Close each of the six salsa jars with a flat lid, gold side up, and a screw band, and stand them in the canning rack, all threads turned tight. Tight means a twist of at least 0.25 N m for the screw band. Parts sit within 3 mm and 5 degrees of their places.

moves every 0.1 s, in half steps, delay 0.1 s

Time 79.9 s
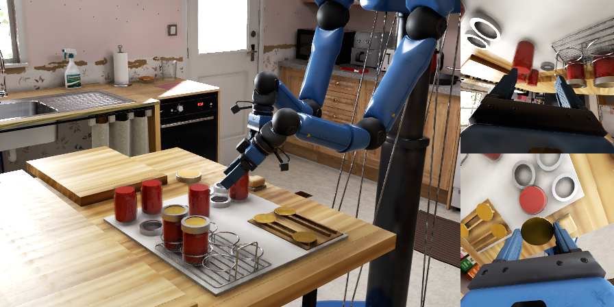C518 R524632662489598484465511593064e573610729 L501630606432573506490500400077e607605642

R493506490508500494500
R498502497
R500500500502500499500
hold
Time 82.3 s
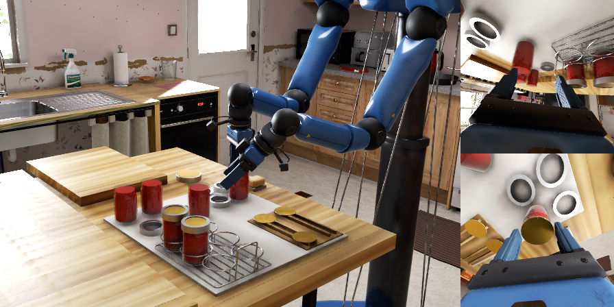C518 R511639656500600500465500594074e560599717 L501630605432573506490500400077e607605642

R503498500
R503494500
R498488501
R490480500500504500500
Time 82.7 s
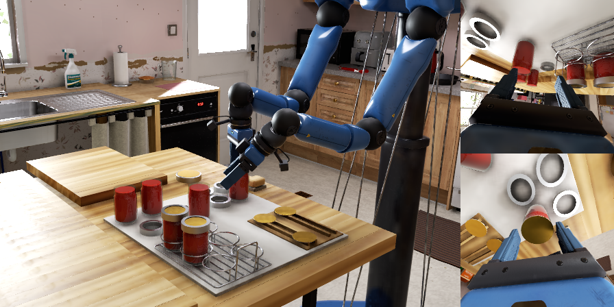C518 R512639656500600500465500594074e560599717 L501630605432573506490500400077e607605642

R478476501500510500507
R452488503500526500500
R431508508500544500500
R436522524500548500500
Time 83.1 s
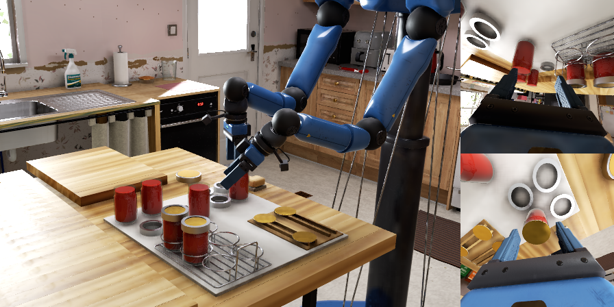C518 R506635656500600500475500597076e556596715 L501630605432573506490500400077e607605642

R455528540500546500500
R488534558498548501500
R513536569500550503500
R521544559501546502500
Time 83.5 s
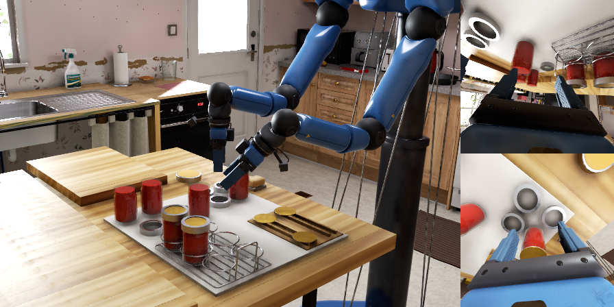C518 R496641665501600500512500599081e553597720 L501631605432573507490500400077e607605642

R517550540500536500500
R510548520500520500500
R502540506500508500500
R498524501
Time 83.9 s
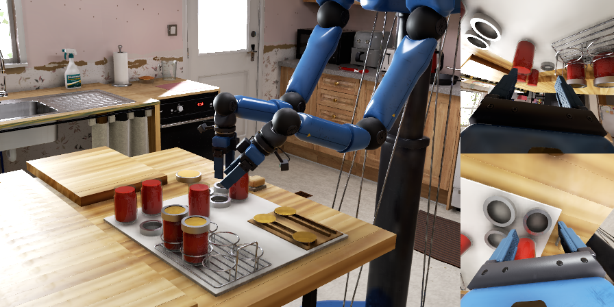C518 R500651674500600500538500593081e559604727 L501630606432573506490500400077e607605642

R501512502
hold
hold
hold
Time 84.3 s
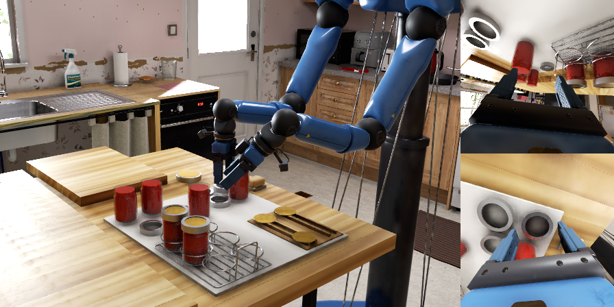C518 R500655674500600500539500592081e559604728 L501631605432573506490500400077e607605642

hold
R500510500
R502520499
R502526499
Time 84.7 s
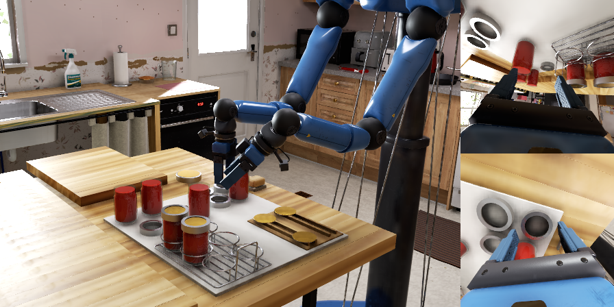C518 R500656674500600500539500592081e559604728 L501630605432573506490500400077e607605642

R500528500
R500524500
R500518500
R500510500
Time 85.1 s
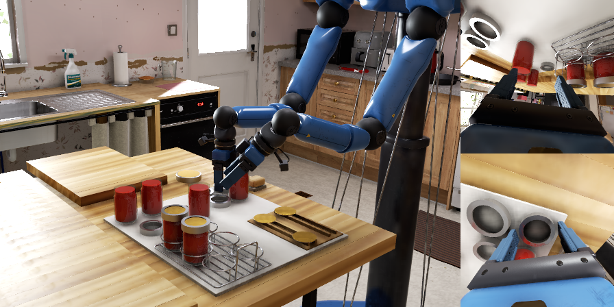C518 R500662674500600500539500592081e559605728 L501630605432573506490500400077e607605642

R500504500500500500483
R501502502
hold
hold
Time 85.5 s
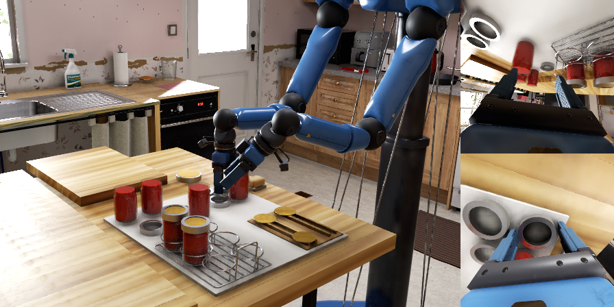C518 R500663674500600500539500592081e559605728 L501630605432573506490500400077e607605642

hold
hold
R500498500
R500492500
R502480499500498500500
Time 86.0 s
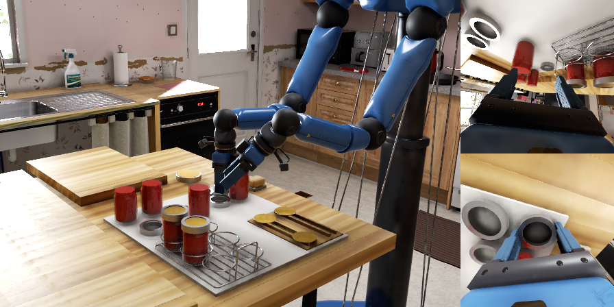C518 R500663674500600500539500592070e559605728 L501630605432573506490500400077e607605642

R500456497498490501500
R499430498498480504500
R496404495496460508500
R496388488494442512500
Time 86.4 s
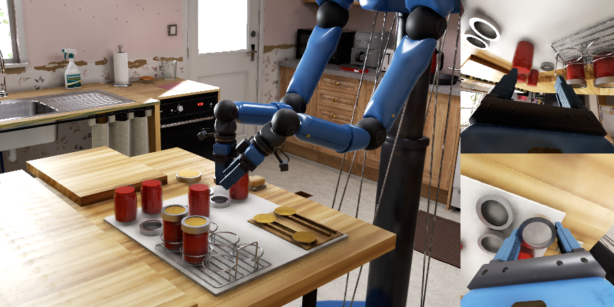C518 R500654674498600499531502595070e560605728 L501630605432573506490500400077e607605642

R492384479495436514500
R491394467497436512500
R488430447500442507500
R491470433504450502500
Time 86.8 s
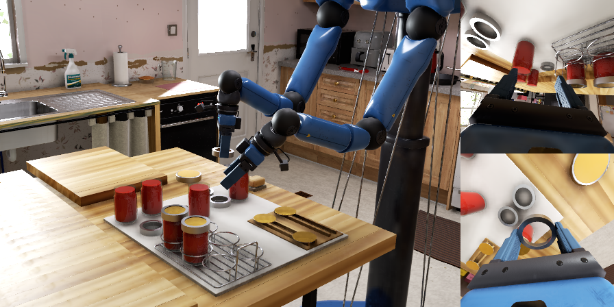C518 R498629669491599492485506599070e557602725 L501630605432573506490500400077e607605642

R518498440504454499500
R549512459503456500500
R569520482503464500500
R572522500503472498500
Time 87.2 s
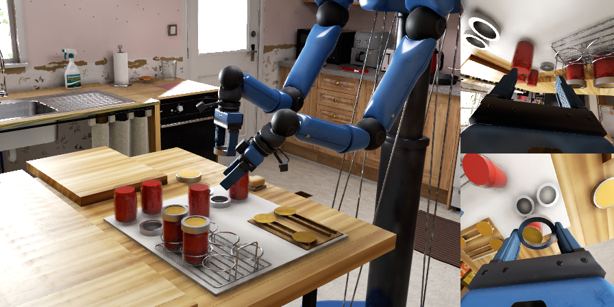C518 R502627657493599493450503587070e556598717 L501631605432573506490500400077e607605642

R549524506505484496500
R524522505506496495500
R508516501506500495500
R500508500504500495500
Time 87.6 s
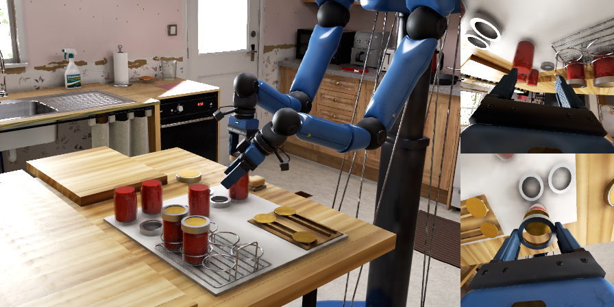C518 R513633658496600496439501580070e562601718 L501630606432573506490500400077e607605642

R500504500
hold
hold
hold
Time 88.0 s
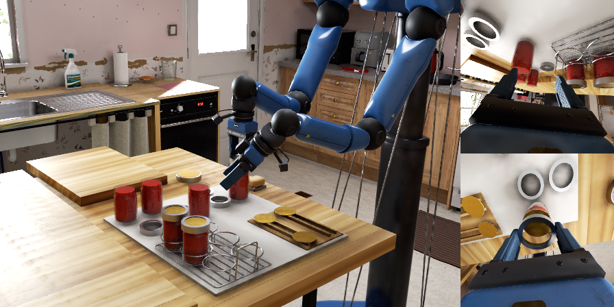C518 R513634657498600497439501579070e562601718 L501631605432573506490500400077e607605642

hold
hold
hold
hold
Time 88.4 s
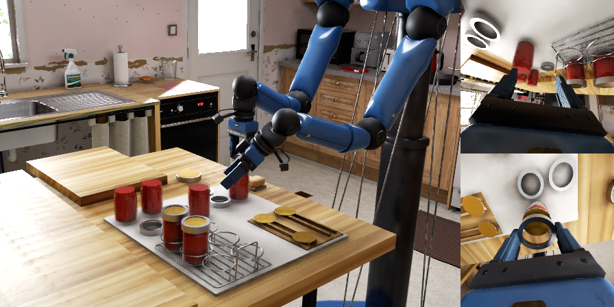C518 R513633657498600497439501580070e562601718 L501630605432573506490500400077e607605642

R496500498503500500500
R494502495504500499500
R494506495503500498500
R493510498503500498500
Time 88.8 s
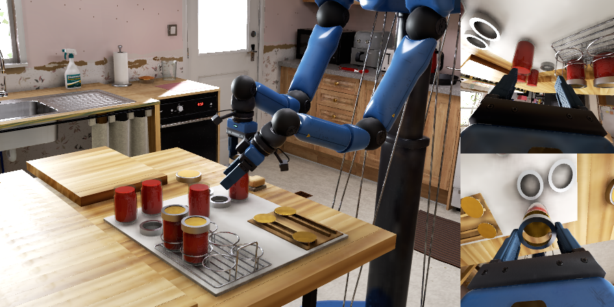C518 R512634657498600499439500580070e561600717 L501630605432573506490500400077e607605642

R496514498
R499516498
R500516500
R501512502
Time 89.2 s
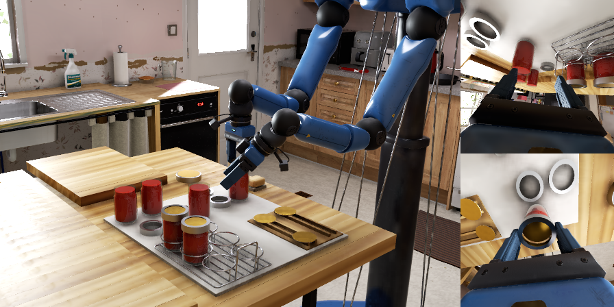C518 R511637656500600500439499580070e560599716 L501631605432573506490500400077e607605642

R501506502
R501506502
hold
hold
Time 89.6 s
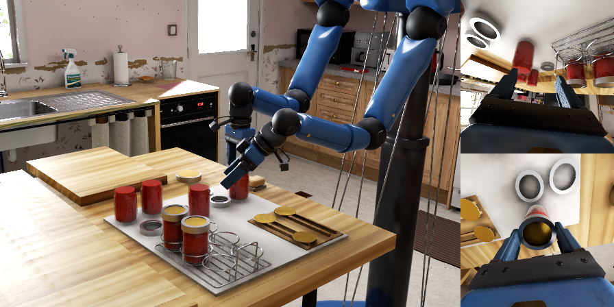C518 R511638656499600500439499580070e560599717 L501630605432573506490500400077e607605642

hold
hold
R501508502
R501512502500504500500
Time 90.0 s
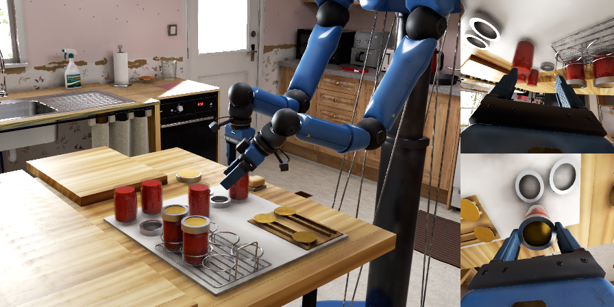C518 R511639656500600500439499580070e560599717 L501630605432573506490500400077e607605642

R501510502500518500500
R501510502500538500500
R501510502499570498500
R501510502499598498500
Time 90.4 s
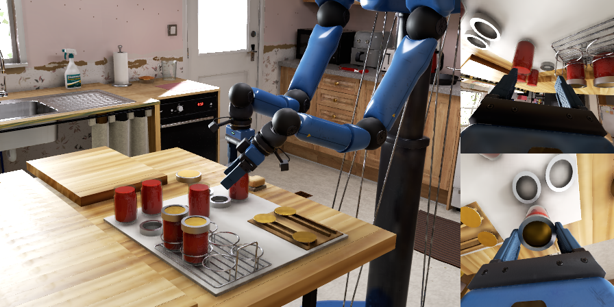C518 R512639656499600500452499587070e560599717 L501630605432573506490500400077e607605642

R501512502502610499500
R501512502502612499500
R501512502500612500500
R501508502499614498500
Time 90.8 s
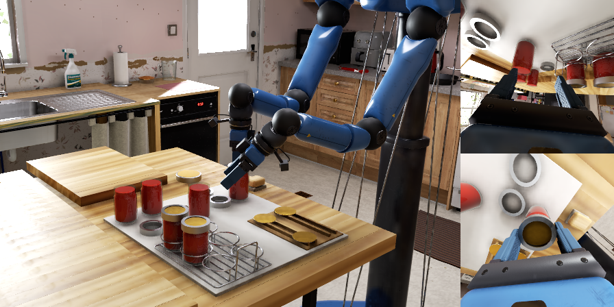C518 R512640656499600500537500593070e561599717 L501630605432573506490500400077e607605642

R500506503500614497500
R500506503500612497500
R502506503500612500500
R502506503500612500500
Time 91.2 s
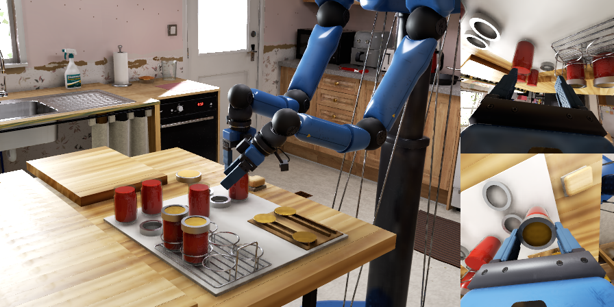C518 R511640656500600500591500542070e560599717 L501630605432573506490500400077e607605642

R501506502500612497500
R501506502500612497500
R502506503500612500500
R502506503500614500500
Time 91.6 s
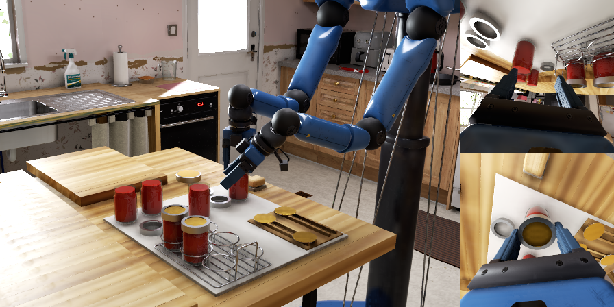C518 R511640656500600500592500460070e560599717 L501630605432573506490500400077e607605642

R502506503499614498500
R501506502499612498500
R501506502499612498500
R501506502499612498500
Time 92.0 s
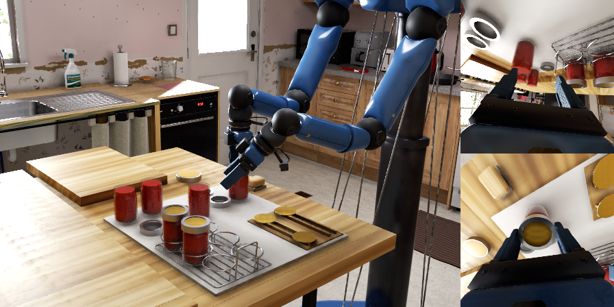C518 R511641656500600500520500402070e560599717 L501630605432573506490500400077e607605642

R503506500500612500500
R503506500500612500500
R501506502499612498500
R501506502499612498500
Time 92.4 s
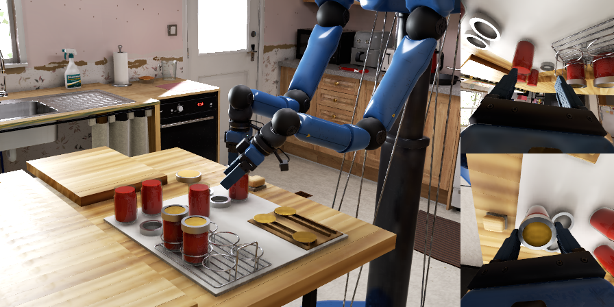C518 R511641656499600500448500414070e560599717 L501630605432573506490500400077e607605642

R503506500500614500500
R503506500500612500500
R503506500500610500500
R501506502500604500500
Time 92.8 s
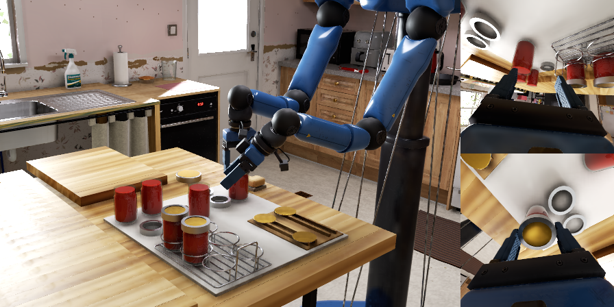C518 R511641656500600500402500482070e560599717 L501630605432573506490500400077e607605642

R501506502500576500500
R501506502500546500513
R501504502500522500500
R501504502500508500500
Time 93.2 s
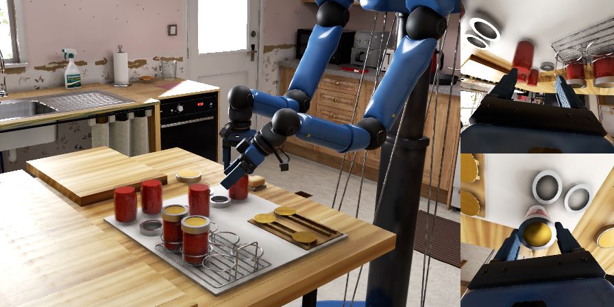C518 R511641656500600500408500539070e560599717 L501630605432573506490500400077e607605642

hold
hold
hold
hold
R502490499500494500500 L507500502
